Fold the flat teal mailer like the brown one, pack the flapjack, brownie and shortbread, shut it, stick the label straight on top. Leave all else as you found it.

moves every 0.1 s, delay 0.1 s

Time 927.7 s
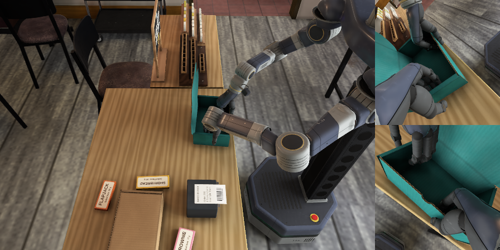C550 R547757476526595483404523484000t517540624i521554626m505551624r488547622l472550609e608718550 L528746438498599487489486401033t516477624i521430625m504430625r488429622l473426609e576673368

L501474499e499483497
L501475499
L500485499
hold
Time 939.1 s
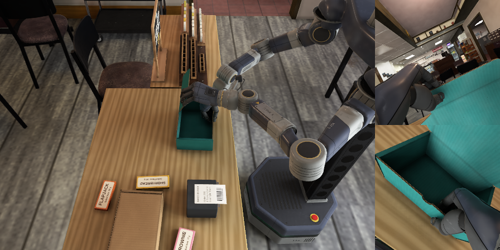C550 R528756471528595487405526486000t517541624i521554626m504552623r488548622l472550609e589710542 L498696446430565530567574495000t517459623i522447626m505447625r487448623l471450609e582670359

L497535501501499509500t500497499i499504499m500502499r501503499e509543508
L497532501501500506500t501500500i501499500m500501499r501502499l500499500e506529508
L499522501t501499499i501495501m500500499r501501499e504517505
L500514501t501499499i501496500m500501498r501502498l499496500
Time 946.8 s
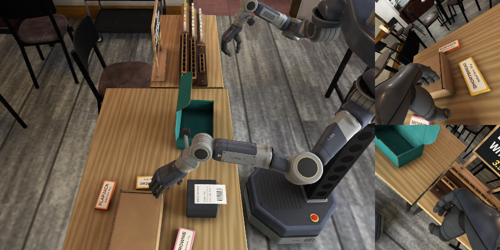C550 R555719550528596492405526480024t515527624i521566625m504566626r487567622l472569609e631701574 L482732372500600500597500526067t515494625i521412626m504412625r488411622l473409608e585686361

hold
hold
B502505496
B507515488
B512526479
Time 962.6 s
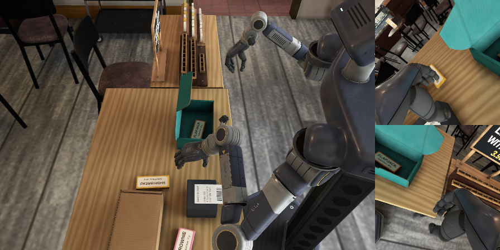C550 R557719516523596482405526517024t515527624i521566625m504566626r487567622l472569609e636701510 L502730389500600500597500477071t515496625i521410626m504410625r487409621l472409609e537703306

L481500452e538492462
L483500452t500504500i500497500m500497500r500497500l500496498e539493467
L490500451e542492470
L496502450e546492474
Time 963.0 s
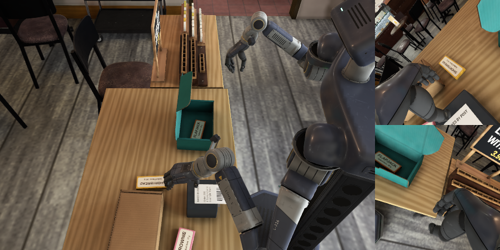C550 R557719516523596482405526517024t515527624i521566625m504566626r487567622l472569609e636701510 L495730368500600500597500477075t515498625i521408626m504408625r487407621l473409608e555700291

L503502450e551492478
L507503452e551493484
L507502465500500501500e538494491
L504501480e522495495
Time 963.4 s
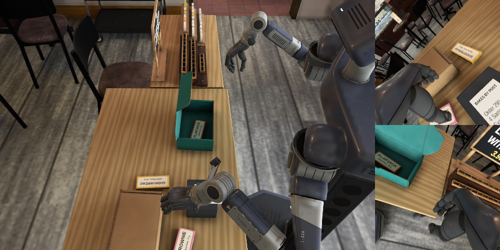C550 R557719516523596482405526517024t515527624i521566625m504566626r487567622l472569609e636701510 L496731349500600500597500477078t515500625i521407626m504407625r487406621l473409608e572697285

L503501487
L503501487
L503500487e510487493
L502500487e503453480
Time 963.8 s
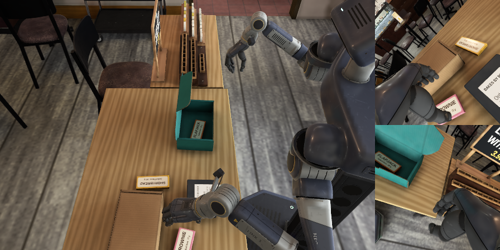C550 R556719516523596482405526517024t515527624i521566625m504566626r487567622l472569609e636701510 L497732341500600500597500477078t515500625i521407626m504407625r487406621l473409608e581693283

L503501485e499427476
L504501484e499429484
L504501486e500446493
L503500492e499473499
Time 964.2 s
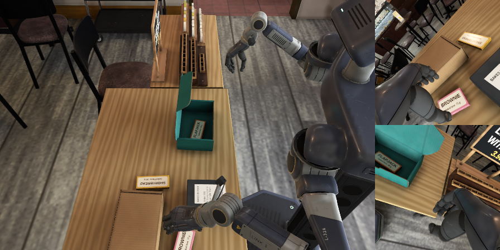C550 R556719516523596482405526517024t515527624i521566625m504566626r487567622l472569609e636701510 L498732335500600499597500477078t515500625i521407626m504407625r487406621l473409608e581665275

hold
hold
hold
hold
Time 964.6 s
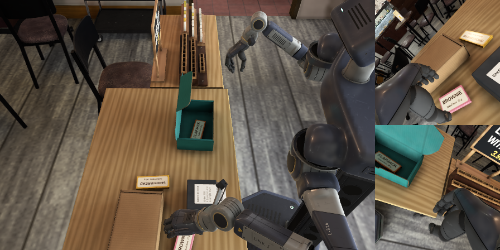C550 R556719516523596482405526517024t515527624i521566625m504566626r487567622l472569609e636701510 L499732334500600500597500477078t515500625i521407626m504407625r487406621l473409608e581663275

hold
L501500501
hold
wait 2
Re501500500 L499521498e492499500
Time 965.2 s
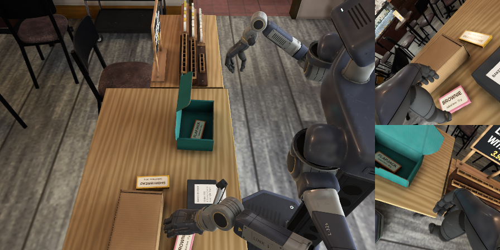C550 R556719516523596482405526517024t515527624i521566625m504566626r487567622l472569609e636701510 L499732334500600500597500477078t515500625i521407626m504407625r487406621l473409608e581664275

L498542496500501500500e484503501
L498548495e489517501
L498545496501501500500e497531503
L500535498e500529504
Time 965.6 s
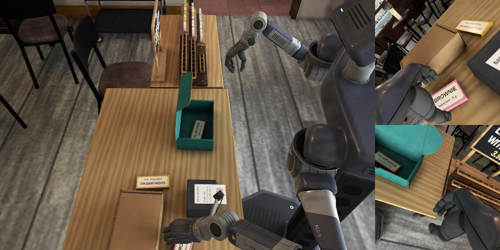C550 R556719516523596482405526517024t515527624i521566625m504566626r487567622l472569609e636701510 L497749333500600500597500476078t515500625i521407626m504407625r487406621l473409608e576667276

L501524499
L501512500
hold
hold
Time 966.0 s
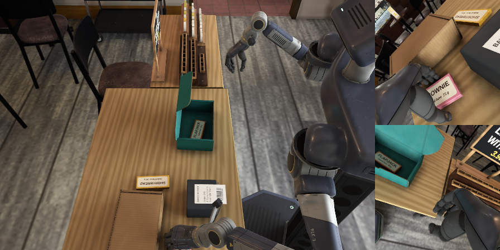C550 R556719516523596482405526517024t515527624i521566625m504566626r487567622l472569609e636701510 L497759332500600501597500475078t515500625i521407626m504407625r487406621l473409608e576676277

Lt500497500i500503500m500504500r500505500l499504501
Lt500496500i500504500m500505500r500506500l499505501
Lt500496500i500504500m500505500r500506500l499503500
L501500500t500496500i500504500m500505500r500506500l499499499
Lt500496500i500504500m500505500r500505500l499497498
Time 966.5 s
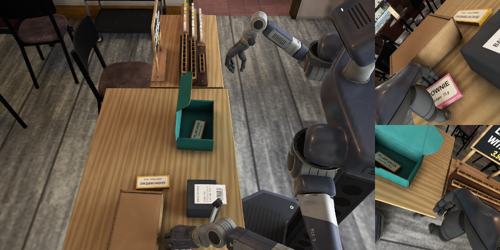C550 R556719516523596482405526517024t515527624i521566625m504566626r487567622l472569609e636701510 L497759332500600500597500475070t515496625i521411626m504412625r487413621l473417611e577676277

Lt500496500i500504500m500505500r500505500l499497498
Lt500496500i500504500m500505500r500505500l499492498
Lt500496500i500504500m500505500r500505500
Lt500496500i500504500m500505500r500505500
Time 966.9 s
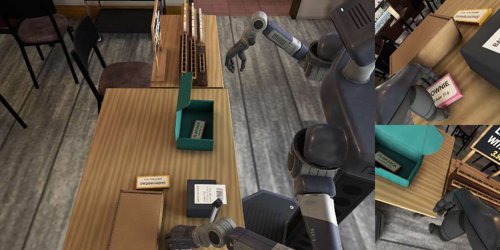C550 R556719516523596482405526517024t515527624i521566625m504566626r487567622l472569609e636701510 L497759332500600500597500475060t515492625i521416626m504418625r487418621l473416611e577677277

Lt500495500i500505500m500505500r500505500
Lt500501500i500505500m500499500r501500500
Li500505500m500499500r500499500
Lt500495500i500501500m500502500r500501500
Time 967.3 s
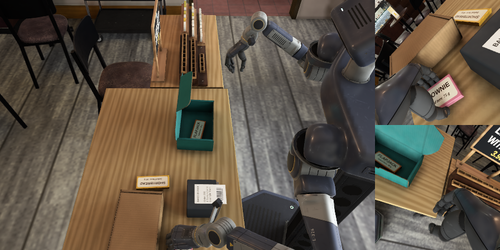C550 R556719516523596482405526517024t515527624i521566625m504566626r487567622l472569609e636701510 L497759332500600500597500475055t515491625i521421626m504421626r487422621l472409609e577677277

Lt500489499i500502499m500504499r500501500
Lt501485499i500504499m500504499
Lt500487499r500502500
Li500507499m500505499
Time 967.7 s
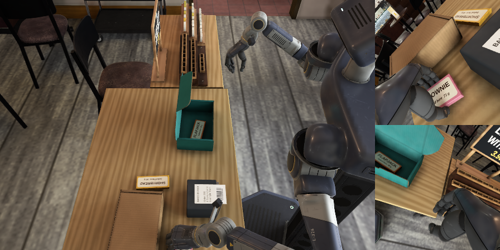C550 R556719516523596482405526517024t515527624i521566625m504566626r487567622l472569609e636701510 L497759332500600500597500475054t516490624i521421625m504421625r488422622l472409609e577677277

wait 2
L501492499
L501482499
L501469500
L500459501
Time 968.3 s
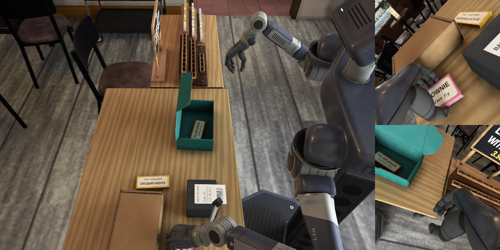C550 R556719516523596482405526517024t515527624i521566625m504566626r487567622l472569609e636701510 L497755332500600500597500475053t516490624i521421625m504422625r487422622l472409609e577673276

L500456504
L500458510
L498468522e482482503
L496480534e470497504
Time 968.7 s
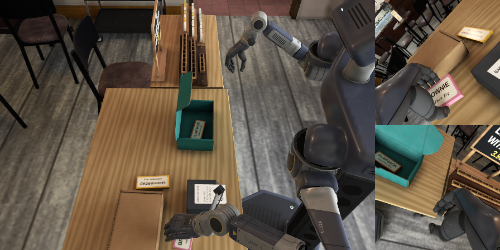C550 R557719516523596482405526517024t515527624i521566625m504566626r487567622l472569609e636701510 L497735336500600500597500476053t516490624i521421625m504422625r487422622l472409609e573657276

L494489543
L494494548
L497496550
L500496550e447516523
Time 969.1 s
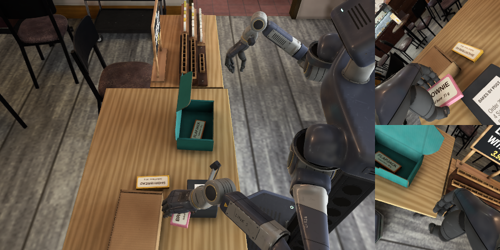C550 R556719516523596482405526517024t515527624i521566625m504566626r487567622l472569609e636701510 L494731355500600500597500475053t516490624i521421625m504422625r487422622l472409609e553665281

L506497550e448513528
L513498549e452515532
L518499548e454515538
L520500547
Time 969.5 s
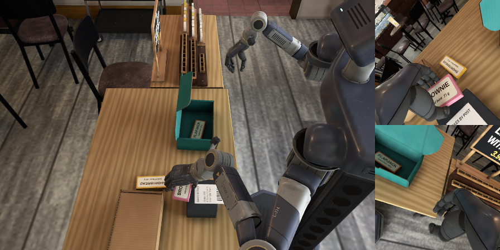C550 R556719516523596482405526517024t515527624i521566625m504566626r487567622l472569609e636701510 L497730377500600500597500476053t516490624i521421625m504422625r487422622l472409609e531671295

L521500547
L521499547e463514554
L519499547e467508558
L516500548e474509561
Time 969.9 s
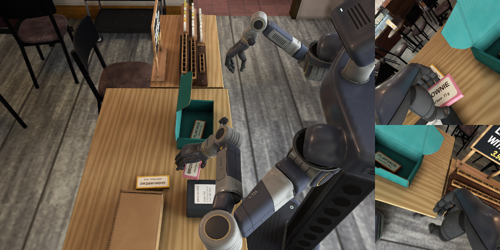C550 R556719516523596482405526517024t515527624i521566625m504566626r487567622l472569609e636701510 L506730399500600500597500476053t516490624i521421625m504422625r487422622l472409609e515677318

L513501550500501500500e480508561
L509500550e486505559
L505500550500501500500e491502555
L504500551e496501554
